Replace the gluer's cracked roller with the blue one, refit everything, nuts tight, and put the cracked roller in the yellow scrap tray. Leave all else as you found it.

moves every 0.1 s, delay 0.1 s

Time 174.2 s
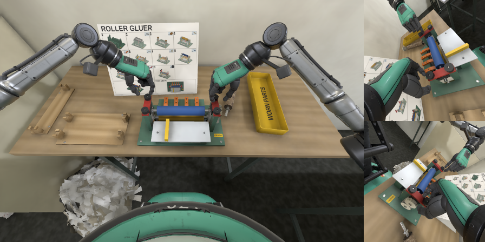C557 R534593335500600500402500482016t517526624i515570625m506543574r490540566l479539560e600566276 L462592342500600500402500483017t512475624i515429625m506456574r490460566l479461560e392556274 E500550

R496499522500497500500t498498500i499499500 L504501478500498500500i501503500
R499500523 L502501478500498500500i502509499
R485500511500499500500i499492499 L515500490500498500500i502511499e500499501
R469500497500498500500i500492499 L531500503499498500500i501511499e514503517
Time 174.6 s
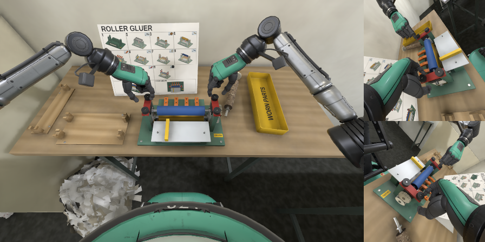C557 R530593343499600500403499478018t516524624i515571625m506543574r490540566l479539560e593565283 L466592334500600500402500479018t515476624i515429625m506457574r490460566l479461560e387555270 E500550

R480500488501497500500i500497500 L521500512499498500500i500504500
R501499483501497500500i500500501 L500500517500497500500i500499500
R505500478500498500500i500501500 L495499520501497500500
R501500477499498500500t506504500 L498499521501498500500t492498500
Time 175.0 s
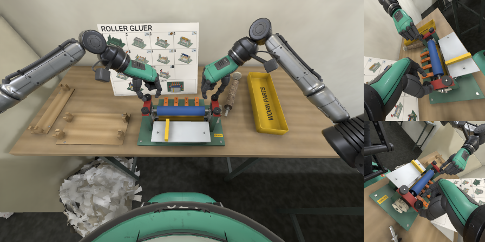C557 R526593338500600501403500474022t509519624i515569626m506543574r490540566l479539560e593566282 L470592339500600499403499475020t522479625i516432625m506457574r490460566l479461560e391556274 E500550

R506500487499497500500t508509500 L493500513501498500500t491493499
R514500500t505510499 L485500503t493490498i499499500
R513500503500499500500t501504500 L487500498500499500500t498495499
Rt499500500 Lt501500500
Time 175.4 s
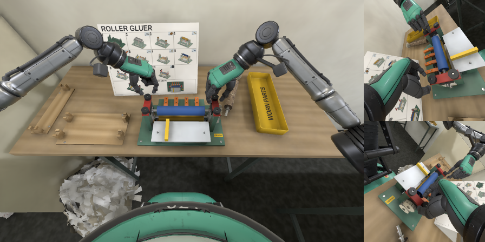C557 R530593334500600500404500471016t517526624i515569625m506544574r490540566l479539560e597566278 L466592343500600500404500473016t512475624i515431625m506456574r490460566l479461560e391556274 E500550

Rt498498500 L499499499t503501500
R500500500
Lt501501500
hold
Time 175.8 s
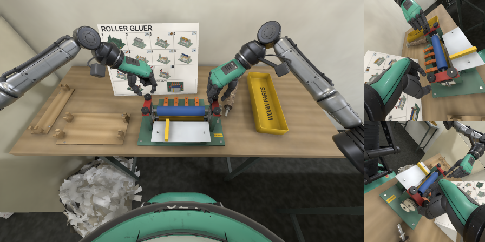C557 R530593334500600500404500471017t515524624i515570625m506544574r490540566l479539560e597566278 L466592343500600500404500472017t515476624i515431625m506456574r490460566l479461560e391556274 E500550

R505500502 L495500498
R515500504 L486500495
R513499508 L488500491500499500500
R499499513500498500500 L502500487500498500500
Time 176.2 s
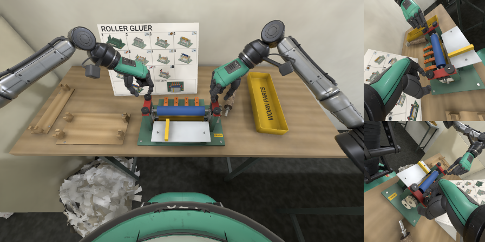C557 R534593336499600500404500471018t515524624i515570625m506544574r490540566l479539560e598566278 L462592342499600500404499472018t515476624i515430625m506456574r490460566l479461560e389555272 E500550

R492499518 L508501482500498500500
R496499524501498500500 L505501476499499500500
R491500517i499492499 L509501483499498500500i502510499
R474500501500498499500i500490499e487498510 L526501499500498500500i502512499
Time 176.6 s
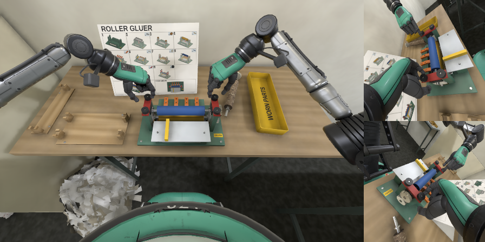C557 R531593343499600500405499467019t515524624i515573625m506543574r490540566l479539560e591564284 L465592334500600500405500468020t515476624i514426625m506457574r490460566l479461560e386555268 E500550

R473500489501497499500i500495500 L527500511500498500500
R494499484501497500500i500499500 L507499516500498500500i500501500
R507500481500498501500i500501500 L494500518500497500500i499498500
R505500477499498500500 L495499521501497500500t496498500
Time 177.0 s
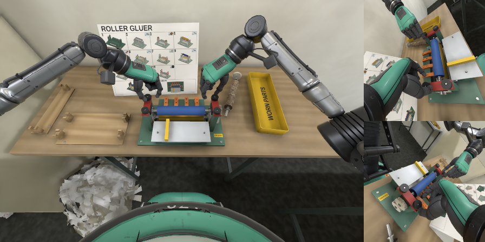C557 R526593338500600501407500464022t509519624i515569625m506543574r490540566l479539560e592565283 L470592340500600499406499465022t521481625i515432625m506457574r490460566l479461560e391557273 E500550

R510500484499498500500t508506500i500501500 L489500515501498500500t493494500
R526500501500498501500t508511500 L474500500501498499500t494490499
R526500514500498500500t503507500 L473500488500498500500
R505499515499497500500t500501500 L494499483500498500500t500499500
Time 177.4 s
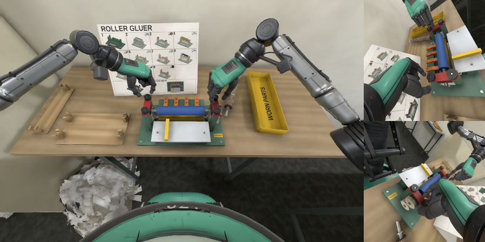C557 R534594337499600500408499461016t517525624i515570625m506544574r490540566l479539560e596565280 L462592341500600500408500462017t513475624i515430625m506456574r490460566l479461560e387555269 E500550

R492499517500497500500t498499500 L508500482500498500500t501501500e493495492
R494500523501498500500t498498500 L508501477499498500500t502502500i502506500
R490500516501498499500i499493499 L511500485499498500500t501501500i502510500
R474500498i500490499 L526501502499498500500i502512499
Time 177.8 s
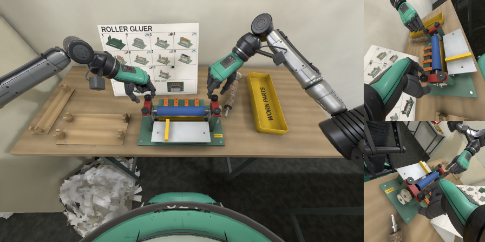C557 R530594344499600500410499457019t515524624i515573626m506544574r490540566l479539560e589563287 L466593334500600500409500458019t515476624i515427626m506457574r490460566l479461560e385554267 E500550

R474499485500498500500 L525500514500498500500
R496500484500498500500i500499500 L505500516500497500500i500500499
R509500483500498500500i500502500 L491499517500497500500i499498500
R507500478500497500500t505502500 L492499521501498500500
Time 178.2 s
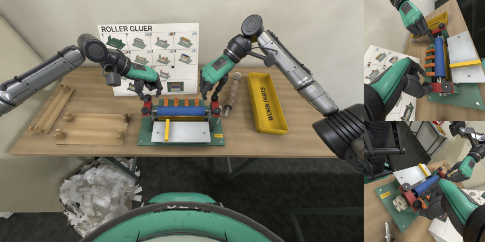C557 R526594339500600501411500455019t509522624i515568625m506543574r490540566l479539560e588565286 L471593339500600499411499455019t520478625i516432625m506457574r490460566l479461560e390556272 E500550

R512500484t511504500 L488499514501498500500t492495499
R528501501499498500500t518509500 L474499497501498500500t492491499
R527501512499498500500t519512500 L476499483501497500500t497495499i500499500
R504498514500498500500t504503500 L496498482t501500500
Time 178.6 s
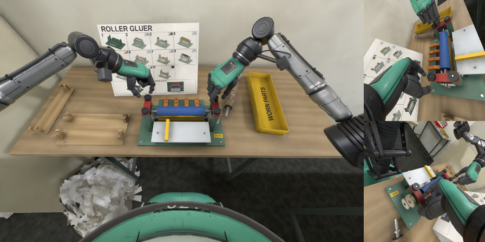C557 R534594337499600500413500451018t518525624i515572625m506544574r490540566l479539560e593564283 L462593341500600500413500452017t513475624i515430625m506456574r490460566l479461560e385555268 E500550

R490499516500498500500t498499500 L509500482500498500500
R491499523500498500500t495498501i499496500 L510502478499498500500i502506500
R488499516501498500500t496498500 L515503484498498500500i502509499
R474500496i499489499 L526503504i502512499
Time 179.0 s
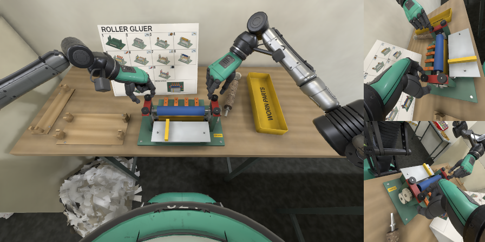C557 R531594343499600499415499447021t516524624i515577626m506544574r490540566l479539560e588563287 L465592334500600501414501448022t515476624i514422626m506456574r490460566l479461560e384554265 E500550

R476500483500498500500i500494499 L524500517499498500500
R497500483500498500500i500499500 L504499517i500501500
R511499484500498500500i500502500e517501490 L490499515501498500500i499498500
R510500479500498500500t505503500 L489499520501497500500e502496505
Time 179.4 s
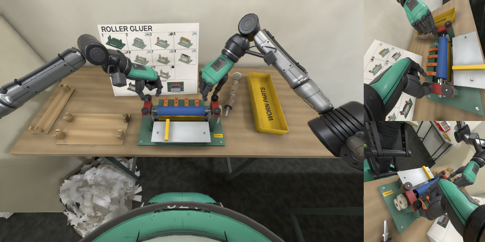C557 R526594337500600500417500445022t508519624i515569625m506543574r490540566l479539560e588564286 L470593340500600499416500446019t524478625i516432625m506457574r490460566l479461560e389557271 E500550

R513500487500497500500t509506500 L484500515501497501500t490497500
R525500506499497500500t514512500 L470500498501498501500t487494500
R522501519499498500500t505507500 L475500485501498500500t487490498
R502500517500498500500t500501500 L497500483501498500500t498498499
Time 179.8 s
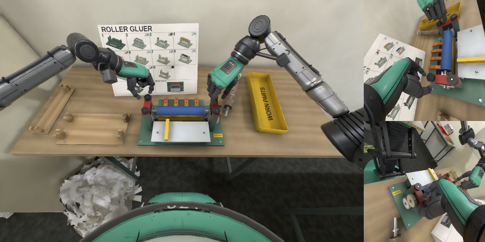C557 R534594338499600500419499441017t518525624i515570625m506544574r490540566l479539560e591563285 L462593340500600500418500442017t514476624i515430625m506456574r490460566l479461560e385554266 E500550

R488499515500498500500t498499500 L512499484500498500500
R488499522501498500500i498498500 L514500478499498499500t502502501i501503500
R491499515t498499500 L513501483t502501501i502508500
R495499491i499490499 L507501506i503513499
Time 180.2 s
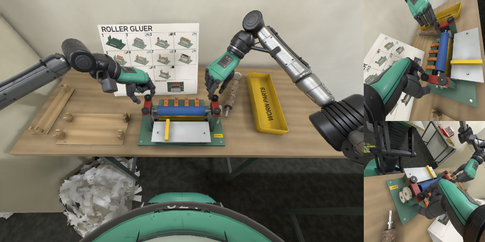C557 R530594344499600500421499438019t516524624i515574626m506544574r490540566l479539560e585561290 L466593334500600500421500439021t514476625i514423626m506457574r490460566l479461560e384554264 E500550

R496499480i500493499 L505499517t501500500i502512499
R499500487i500494499 L502499511i500508499
R499500497i500497499
Ri500501500 Li499499500
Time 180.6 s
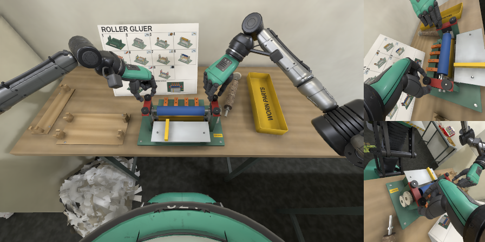C557 R529594339500600500421500439016t515524624i515567625m506543574r490540566l479539560e587563288 L467593339500600500420500440016t515476625i516434625m506457574r490460566l479461560e386555268 E500550

Ri500502500 Li499498500
L500500500
Rt500502500i500498500 Lt500497500i500503500
Rt500505500i500496500 Lt500494500i500505500
Li500505500
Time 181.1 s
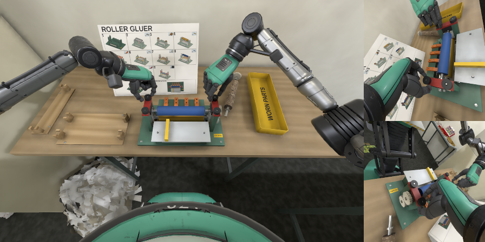C557 R529594339500600500421500439016t515525624i515568625m506544574r490540566l479539560e587563288 L467593339500600500420500440015t515475625i515433626m506456574r490460566l479461560e386555268 E500550

Rt500504500i500496500 Lt500495500i500500499
Rt500501500i500499500 Lt500495500i500499500
Rt501511497i502488497m500500499r500500498l500501498 Lt500494498i501509498r500500499
Rt502523492i504478492m500500497r500500497l500500497 Lt501483494i503521494m500500498r500500497l500500498
Rt503530488i505471488l501500497 Lt503474489i505531488m500500497
R500500499500503500500m500500497r500500497l501501497 L500499500500503500500t503471488i506532486m500500497r500500497l501500497
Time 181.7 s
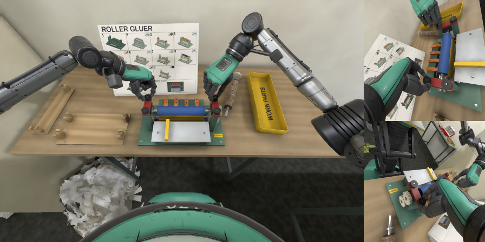C557 R529594339500600500421500439009t515530624i516565625m506544572r490540564l479539558e587563288 L467593339500600500420500440008t515469624i515436625m506456573r490460564l479461558e386555268 E500550

R500499499500519500500i505471487m500500497r500500497l501501497 L500499499500519500500m500500497r500500497
R500499500500536500500t502529489m500500497r500500497 L500499499500537501500m500500497r500500497l501499498
R500499500500545500500t503526490i504474490m500500497r500500497l500500498 L500499499499546500500m500500497r500500497l500500498
R501499500500548501500t507528489i505474489m500500497r500500497l500500498 L501500498499548500500t498472488m500500497r500500497l500500498
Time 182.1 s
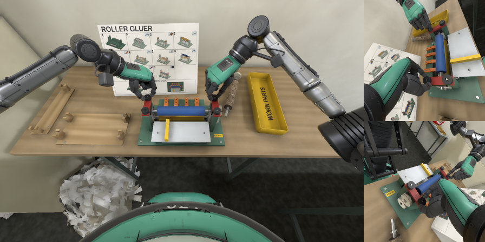C557 R529594339500600500407500462008t512530624i515563625m507544569r490540561l479540555e592565283 L467593339499600500407500463007t519468624i515436625m506456569r490460561l479460556e388556271 E500550

R501499501500548501500t510529489i505473489m500500497l500500498 L501500497499549500500
R501498501500544501500t513529489m500500497r500501498l500501498e523499476 L501499496499546500500t492473488m500500497r500499497l500499498
R501498501501528501500t515529489i504474489m500500497 L500499498500529500500
R501499502501512500500 L500499500500511500500t491475489i506531486m500500497l500499498
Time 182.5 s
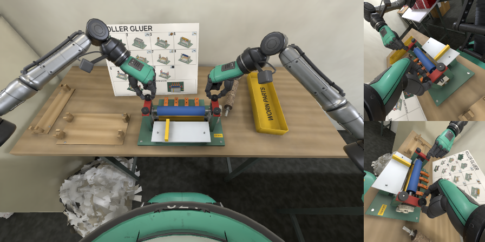C557 R529594338499600499406500533006t504532623i517561625m507544565r491541558l479541552e604567271 L467593339500600500406500535005t524466623i515437625m506456565r490459558l479460553e401557283 E500550

Rt520528489m500501499r499501499l500501499
R501498501 L500499501500501500500t489475489m500499498r499499499l500499499
Rt521529488i501475488r499501499 L500499501
hold
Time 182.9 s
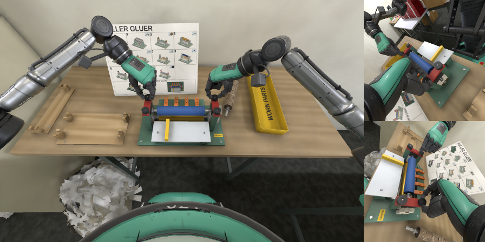C557 R529594339499600500407499538006t505532623i520561625m507545563r490542557l478542551e605567270 L467593339500600500408500539005t524466623i515437625m506456563r490459557l478459552e401557283 E500550

Rt516522492i500479491r500501499 Lt495482493i504524490r500499500
Rt506508498i502493498r501500500 L500498501t496493498i501509498r501500500
Rt500501500i503500500r500499500 Lt500501500i500499500
Rt501500500i503501500 Lt499501500i500499500r500501500
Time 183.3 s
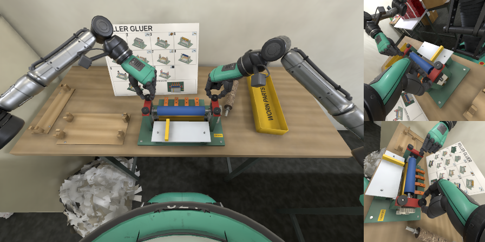C557 R529594339499600500407499537008t505531623i518562625m507545563r490542556l478542551e605567270 L467593339500600500408500539006t525467623i515436626m506455562r490458556l478458551e401557283 E500550

R502498501t500499500i501501500 Lt499502500i500499500
R501497500t500498500i500501500 L500498500t498502500i500499500
R501495500t502493500i500505500m500500502r500500502l500499501 L500495500t497507500i500495499m500500502r500500501l500501501
R500482500t505487501i498514500m500499506 L500482500t493514500i500488499m500502504r500501502l500500503
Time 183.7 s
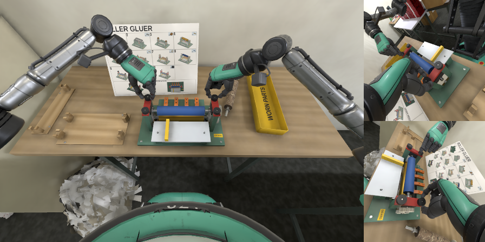C557 R529593339500600500408499538010t505530623i520565625m507545563r490541556l478542551e605567270 L467592339500600500408500539009t525469623i515434626m506455562r490459556l478458551e401557284 E500550

R500471500t507486501i496517500m500500506r500499506l501498505 L501471500t493516501i500487500m500502507r500500505l500502505
R500477499t506490501i496510500m500500506r500499504l500499504 L501477499t494511501i500491500m500501507r500501504l500501503
Rt504495501i497502500m500500505l501498504 L500491499i500497500m500500506l501502504
Rt503499500m500499504r500500502l500499504 Lt498501500m500499505r500500502e498496501
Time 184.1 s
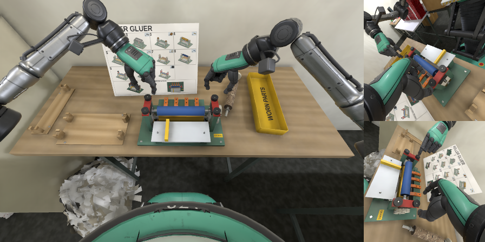C557 R529585339500600500408500538032t512516624i516581625m507544569r490540561l479540555e604564273 L467584339500600500408500539030t517484624i515421625m506457569r490460561l478460556e401554285 E500550

Rt502500500r500500502 Lr500500502l501501503
Rm500500502r500500502 Lt499500500r500500502
Rr500500502 Lr500500502
Rt500497501i501504501m499500505 Lr500500502
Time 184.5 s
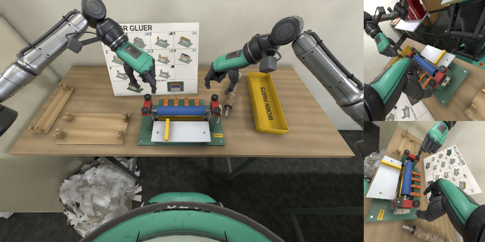C557 R529584339500600500408500538032t515514624i515579625m507543574r490540564l478539559e604564273 L467583339500600500408500539032t515486624i515421625m506456574r490460564l479461559e401553285 E500550

Rt500489501i503513501m499504521r500500502
Rt500480500i505521500m498525542 Lr500500502
Rt501478498i506520498m499549543l501500501
Rt501484498i506513498m499557528
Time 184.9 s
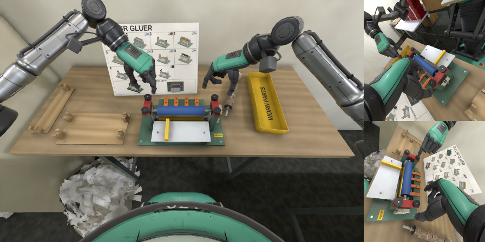C557 R529584339500600500408500538072t515496625i520601626m504566617r490540566l478539559e604564273 L467583339500600500408500539032t515486624i515421625m506456574r490460566l479461559e401553285 E500550

Rm502536508
R500499500i502504499m502519501
hold
Rm501504500
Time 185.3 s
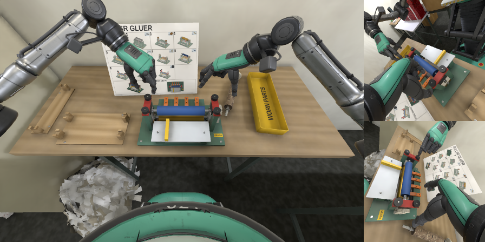C557 R529584339500600500408500538096t515488623i524606624m506605626r490540566l479539560e604564273 L467583339500600500408500539032t515486624i515421625m506456574r490460566l479461559e401553285 E500550

hold
R499500498 L499500498 B502499500
R497500495 L497500495 B505498500
R496500492 L496500493 B508496500
R495500491 L495500491 B510495500
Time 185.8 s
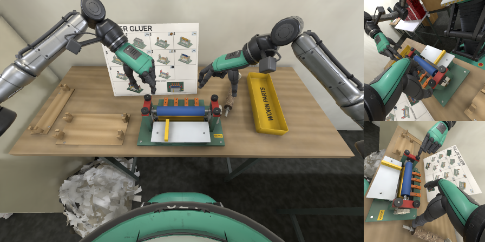C557 R528584338500600500408500538096t516488623i524605625m507606625r490540566l479539560e605565273 L466583337500600500408500539032t515486624i515421625m506456574r490460566l479461559e399553284 E500550

R495500490 L495499490 B511494500
R494500489 L495499489 B511494500
R494500489 L494500489 B510494500
R496500491 L495499491 B509495500
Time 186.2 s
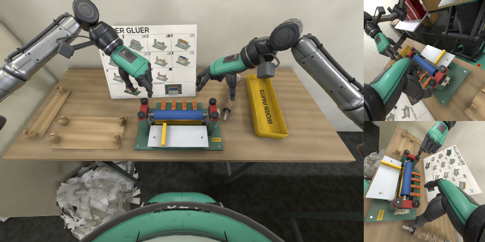C557 R526584333500600500408500538096t516488623i524605625m507606625r490540566l479539560e606565271 L464583333500600500408500539032t515486624i515421625m506456574r490460566l479461559e395553280 E500550

R497499493 L497499494 B506497500
L499500497
L499500498
hold
